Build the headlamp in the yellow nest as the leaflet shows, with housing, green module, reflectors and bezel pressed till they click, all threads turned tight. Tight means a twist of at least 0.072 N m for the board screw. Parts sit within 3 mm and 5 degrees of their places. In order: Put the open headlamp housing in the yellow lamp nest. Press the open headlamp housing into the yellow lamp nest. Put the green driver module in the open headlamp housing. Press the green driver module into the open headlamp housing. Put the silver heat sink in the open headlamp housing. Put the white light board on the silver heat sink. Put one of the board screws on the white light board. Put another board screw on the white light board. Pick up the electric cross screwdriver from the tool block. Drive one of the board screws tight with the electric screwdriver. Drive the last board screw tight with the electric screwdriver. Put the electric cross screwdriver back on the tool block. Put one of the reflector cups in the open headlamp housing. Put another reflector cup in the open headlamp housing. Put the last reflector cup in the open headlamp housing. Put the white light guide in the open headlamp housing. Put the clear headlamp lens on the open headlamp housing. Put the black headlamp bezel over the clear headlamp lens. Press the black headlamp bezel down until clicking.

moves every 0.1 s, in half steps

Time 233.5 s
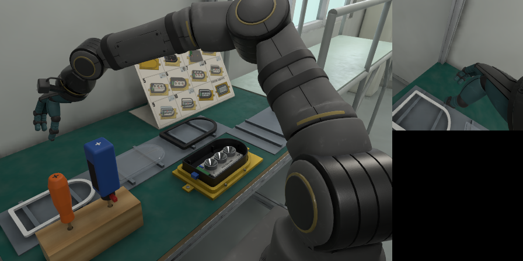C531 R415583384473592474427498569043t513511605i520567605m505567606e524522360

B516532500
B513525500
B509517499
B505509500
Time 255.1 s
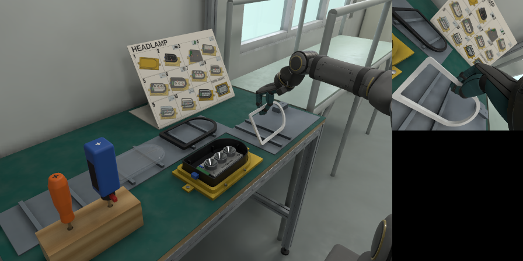C531 R555608459503600501435501576000t513539603i520544605m505539603e605563368

R473538525500494502500
R477542524500494502500
R478546520500494502500
R482548517498494502500
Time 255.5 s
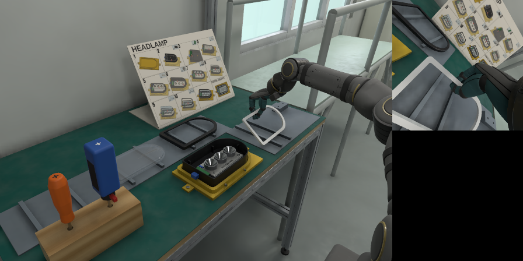C531 R552614463502600501433501574000t513539603i520544605m505539603e601569373

R485548513
R490542510498496502500
R493536507500496502500
R497526504
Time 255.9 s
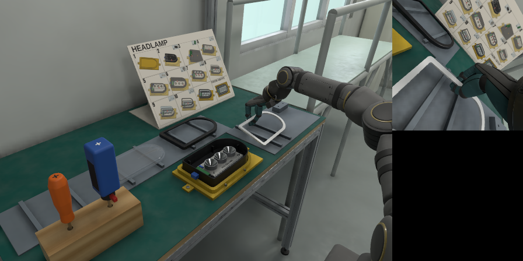C531 R550622465501600500431501572000t513539603i520544605m505539603e599573375

R498520502500498502500
R498512502
hold
hold
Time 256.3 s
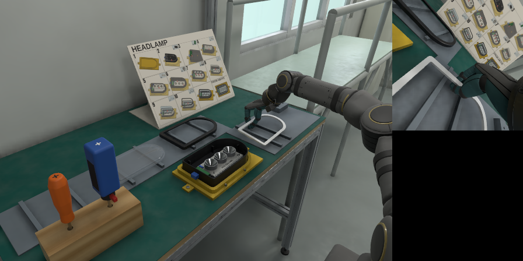C531 R549624465500600500430500572000t513539603i520544605m505539603e598575376

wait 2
Rt501509496i499493497m500498498
Rt500501499i500499499m500503500
Rt499493502i500504500m501509502
Rt499490502i500506500m500510502
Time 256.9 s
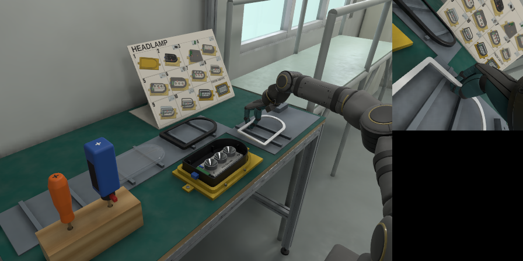C531 R549624465500600500430500572000t514538603i520545605m505542604e598575376

hold
Ri500503500
hold
Rt500499500
Rt500496500i500504500m500504500
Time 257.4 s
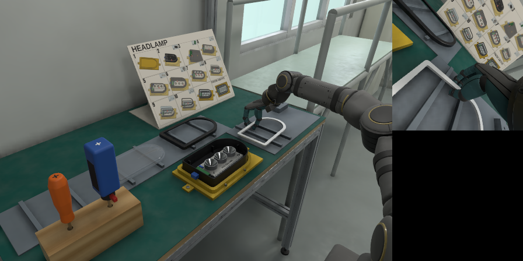C531 R549624465500600500430500572008t513529604i520550605m505550605e598575376

hold
hold
Rt500498500
Rt500495500i500504500m500504500
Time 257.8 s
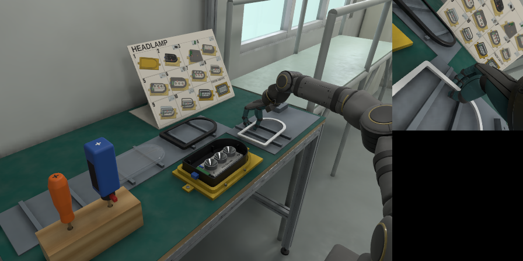C531 R549624465500600500430500572016t512525604i520554605m505554605e598575376

Rt500496500
hold
hold
R500494500
R500486500
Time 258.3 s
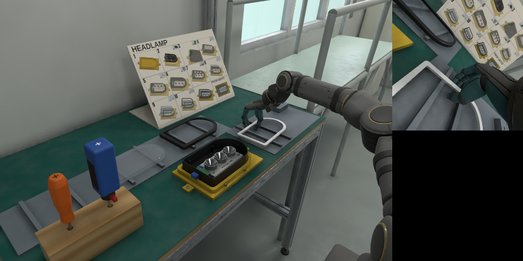C531 R549624465500600500430500572023t512522604i520557605m505557605e598575376

R500472498
R500460498
R512456488498498502500
R532458472495496503500
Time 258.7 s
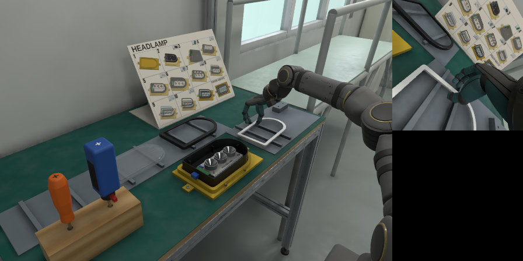C531 R550619464500600499430500572023t512522604i520557605m505557605e598573375

R556464452493492507500e567480470
R573468437492490509500e588480456
R576474435492490509500e586486454
R566480442492492509500
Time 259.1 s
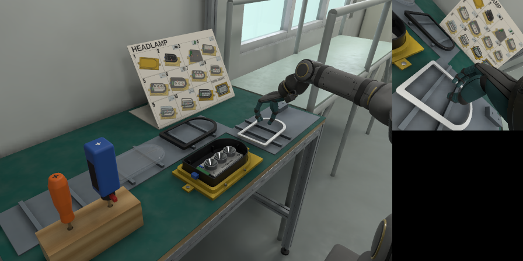C531 R559614456496600496427500568023t512522604i520557605m505557605e610569369

R550488455493494507500
R534496470
R522502482
R510502490498498502500
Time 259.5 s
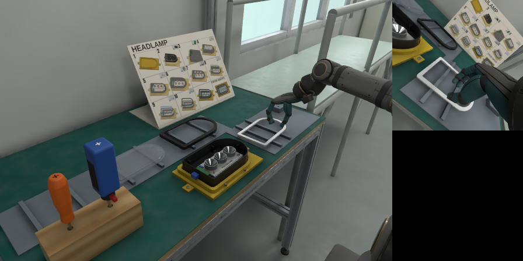C531 R566612450494600493425500567023t512522604i520557605m505557605e617569364

hold
hold
hold
R500522498
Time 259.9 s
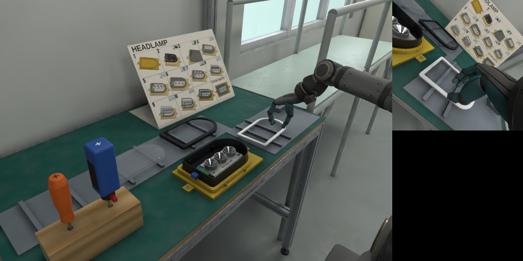C531 R567613449493599492425500566023t512522604i520557605m505557605e618569364

R501542496
R501552494
R499546496
R498536498
